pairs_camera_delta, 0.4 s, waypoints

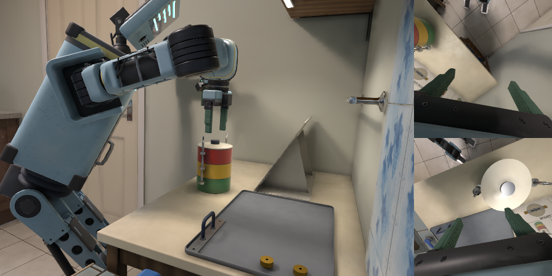R 29 -33 918, -5 99 16, 51 -11 85, 86. L -5 -157 1296, -4 99 16, -22 -16 96, 110. Base. Camera 346, 4 -99 -16

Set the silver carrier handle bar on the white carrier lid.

R: position x=-9 y=+81 z=-120 rotation rx=+0.0 ry=-3.3 rz=-0.7 | L: position x=+0 y=+0 z=+0 | base forward=+0 left=+0 turn_left=+0.0
